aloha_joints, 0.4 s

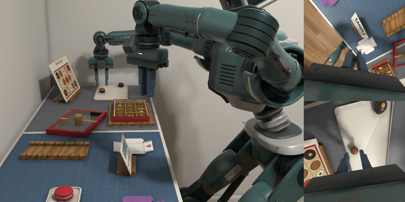R joints 103 70 -107 67 -85 88 -86, 466 -557 50, -2 -1 -100, -99 14 1, 32. L joints 125 41 -103 105 -62 93 -85, 410 163 205, -1 1 -100, 54 -84 -1, 16. Torso joints 257. Base. Camera 612 1070 467, -22 -93 -30, -97 23 2
[2.175, 0.715, -1.805, 1.840, -1.091, 1.631, -1.486, 0.14, 1.792, 1.225, -1.874, 1.170, -1.475, 1.527, -1.504, 0.29, 0.257, 0.000, 0.000, 0.000]

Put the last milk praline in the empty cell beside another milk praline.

[2.175, 0.716, -1.805, 1.840, -1.091, 1.631, -1.486, 0.14, 1.761, 1.226, -1.877, 1.174, -1.474, 1.492, -1.501, 0.29, 0.257, 0.000, 0.000, 0.000]
